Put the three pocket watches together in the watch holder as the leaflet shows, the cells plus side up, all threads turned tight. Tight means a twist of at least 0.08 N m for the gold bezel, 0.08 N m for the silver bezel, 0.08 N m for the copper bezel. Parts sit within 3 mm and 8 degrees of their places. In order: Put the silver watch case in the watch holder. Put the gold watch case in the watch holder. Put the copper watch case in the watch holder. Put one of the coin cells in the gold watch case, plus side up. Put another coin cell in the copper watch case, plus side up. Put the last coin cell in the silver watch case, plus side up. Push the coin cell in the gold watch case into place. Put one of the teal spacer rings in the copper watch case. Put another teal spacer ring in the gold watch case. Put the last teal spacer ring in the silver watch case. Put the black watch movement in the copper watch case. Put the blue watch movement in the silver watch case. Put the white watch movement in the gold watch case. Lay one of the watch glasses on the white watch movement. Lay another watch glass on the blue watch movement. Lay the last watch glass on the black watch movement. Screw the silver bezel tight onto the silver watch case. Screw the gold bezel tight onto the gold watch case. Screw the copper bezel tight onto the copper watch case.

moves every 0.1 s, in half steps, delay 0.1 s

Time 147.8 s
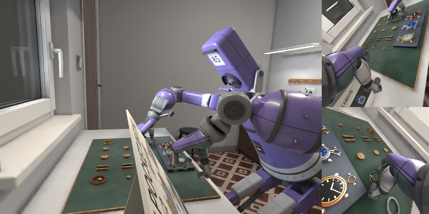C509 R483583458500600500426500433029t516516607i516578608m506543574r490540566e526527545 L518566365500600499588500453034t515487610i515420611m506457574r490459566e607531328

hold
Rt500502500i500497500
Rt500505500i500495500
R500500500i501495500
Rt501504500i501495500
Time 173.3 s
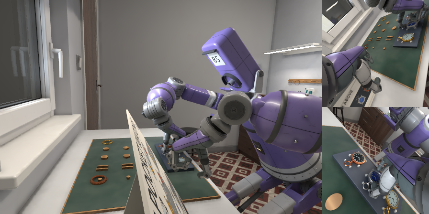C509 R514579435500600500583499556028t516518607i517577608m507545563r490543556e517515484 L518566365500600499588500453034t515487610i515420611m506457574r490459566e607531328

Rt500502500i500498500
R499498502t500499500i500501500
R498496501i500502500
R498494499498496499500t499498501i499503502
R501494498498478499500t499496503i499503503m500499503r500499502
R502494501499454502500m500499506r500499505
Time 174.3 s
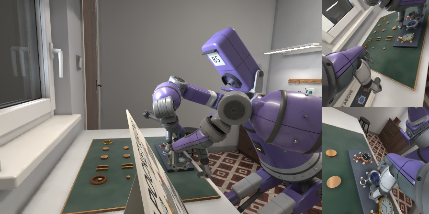C509 R514578435500600500538500592034t515513609i515581611m507544570r490541563e519513480 L518566365500600499588500453034t515487610i515420611m506457574r490459566e607531328

R501500498502388501500
R500500500502390501500
R500500500500390500500r500500501
R500498500498390499500e499474546
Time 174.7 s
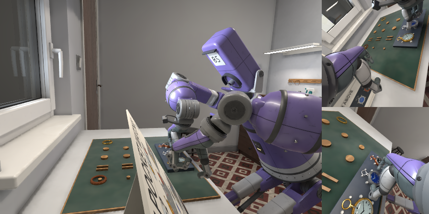C509 R514578435500600500470500595034t515513609i515581611m507543574r490540565e520509480 L518566365500600499588500453034t515487610i515420611m506457574r490459566e607531328

R500500500500390500500
R500500500500396500500
R502500501500412500500
R500500500500436500500t501503498i501497497
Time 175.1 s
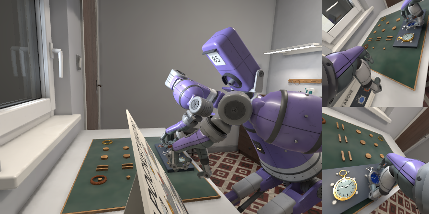C509 R514578435500600500411500546034t515513609i515581611m506543574r490540566e519505491 L518566365500600500588500453034t515487610i515420611m506457574r490459566e608530328

R500506500500466500500t500503499i500497499
R500512500t501502498i500498498
R500510500t501504498i500496499
R500506500500500500500
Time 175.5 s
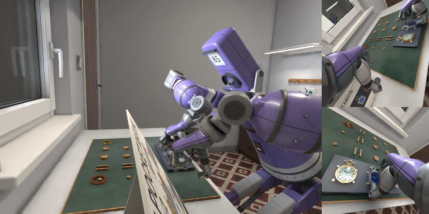C509 R514579435500600500402500518029t516516608i516578609m506543574r490540566e518506498 L518566365500600499588500453034t515487610i515420611m506457574r490459566e608530328

Rt500499500i501496499
Rt500502500i500498499
Rt500504499i501495498m500500498r500500498
Rt500505499m500500497r500500497
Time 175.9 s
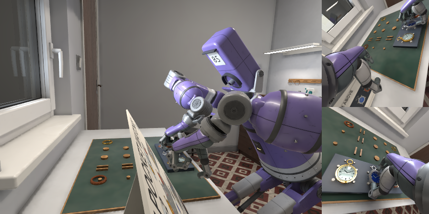C509 R514579435500600500402500517027t516517607i516576607m507543574r490540566e518506498 L518566365500600499588500453034t515487610i515420611m506457574r490459566e607530328

Rm500500497r500500497
R498500499500504500500t500505499m500500497r500500497
R498500499500522500500t500506499i501494499m500500497r500500497e504494480
R500500500500546500500m500500497r500500497
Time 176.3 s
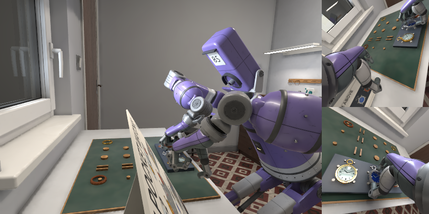C509 R514579435500600500403500523027t516517607i517576607m507543570r490541561e518505497 L518566365500600499588500453034t515487610i515420611m506457574r490459566e607531328

R500500500500576500500
R500502500500598500500t500507498i500493498m500500497r500501497
R500502500500608500500
R500500500500610500500m500500497r500501498e504518451
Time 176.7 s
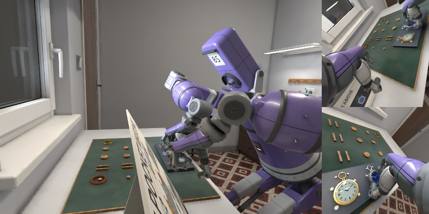C509 R514579435500600500435500576027t516517607i516576607m507543566r490541558e519508485 L518566365500600499588500453034t515487610i515420611m506457574r490459566e607531328

R500500500500612500500
R500502500500610500500m500501498r500501498
R500502500500610500500
R498500501500610500500
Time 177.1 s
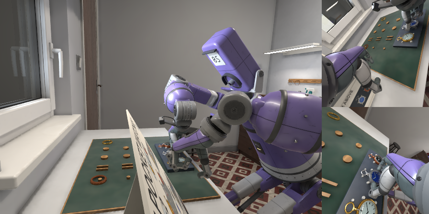C509 R514579435500600500510500600027t516518607i516576608m507544564r490542556e519513479 L518566365500600499588500453034t515487610i515420611m506457574r490459566e607531328

R498500501500608500500e493514510
R500500500500604500500
R500500500500590500500
R498500499500566500500
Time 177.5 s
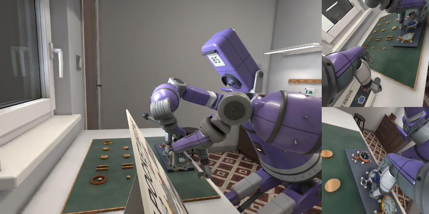C509 R514579435500600500569500573027t513518607i516577608m507544564r490543556e517516481 L518566365500600499588500453034t515487610i515420611m506457574r490459566e607531328

R501502498500536500500t505506498m500501499r499501500
hold
hold
R499500502t503504499i500494499
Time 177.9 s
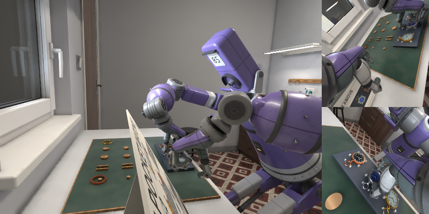C509 R514579435500600500583500556027t514518607i516577608m507545563r489543556e516517485 L518566365500600499588500453034t515487610i515420611m506457574r490459566e607531328

Rt501501500i500498500
R499496502t500499500i500501500
Rt499499500i500502500
R500496500t499498500i500503501
Rt500496503i499503503m500499504r501498504
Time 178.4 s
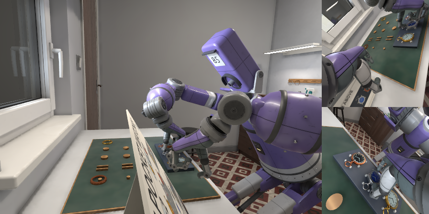C509 R514578435500600500583500556030t513517607i516578608m507545563r489543556e516516485 L518566365500600499588500453034t515487610i515420611m506457574r490459566e607531328

Rm500499506r501499505
Rt502498502m500500506r500499505
R498496499m500500506r500499505
R491482504500498500500m500499505r500499505
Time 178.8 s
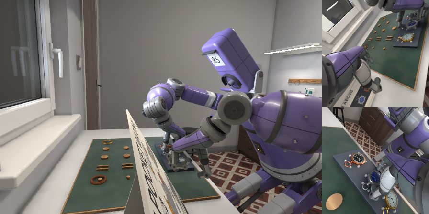C509 R514578435500600500583500556033t514514610i515580611m507544569r490542561e516516485 L518566365500600499588500453034t515487610i515420611m506457574r490459566e607531328

R481466509500492500500m500499504r500499504
R461464520500474500500
R445472526500454500500
R433482531500438500500e508484486
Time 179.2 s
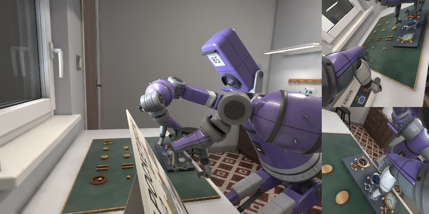C509 R509572438500600500576500566033t515514610i515580611m507543574r490541566e517514485 L518566365500600499588500453034t515487610i515420611m506457574r490459566e607531328

R430488532500430500500e512472487
R430490534499426502500e511470499
R430494534499426502500e504480507
R430498534501426502500
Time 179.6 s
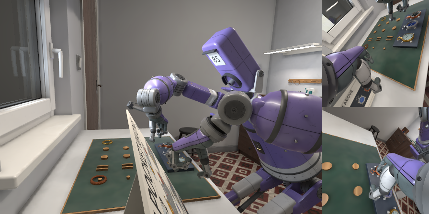C509 R495570444501600499536500593033t515514610i515580611m507543574r490541566e518510484 L518566365500600499588500453034t515487610i515420611m506457574r490459566e607530328

R428500533501426502500
R428500533499426502500
R428500533500426500500
R430502534499426502500
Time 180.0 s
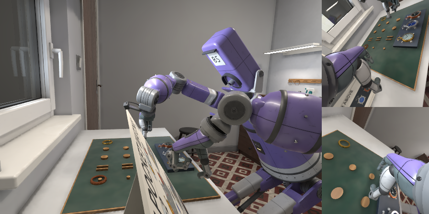C509 R478569452501600500478500598033t515514610i515580611m507543574r490541566e518507492 L518566365500600499588500453034t515487610i515420611m506457574r490459566e607531328

R430504534499426502500
R430506534499428502500e501492561
R430506532499428502500e502498565
R430506534499426502500e497520576
